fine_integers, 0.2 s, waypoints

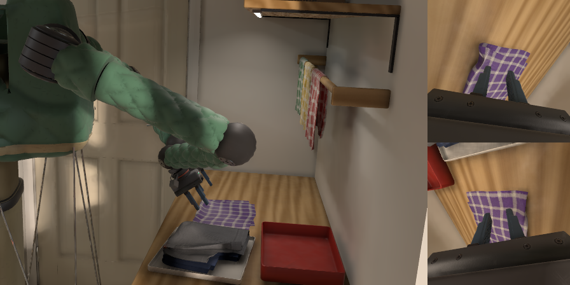R 558 82 873, 55 -15 -82, -79 22 -57, 29. L 608 283 875, 57 -5 -82, 82 0 58, 30. Base. Camera 250 -1641 1529, 19 95 -23, 98 -18 5
55817,8223,87283,-16306,21421,-6748,2880,60833,28273,87511,18718,18392,5449,3026,0,0,0

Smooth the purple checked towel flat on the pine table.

58371,7100,89380,-17181,22540,-5074,3541,63853,27792,89324,17581,21827,4685,3326,44,47,-2
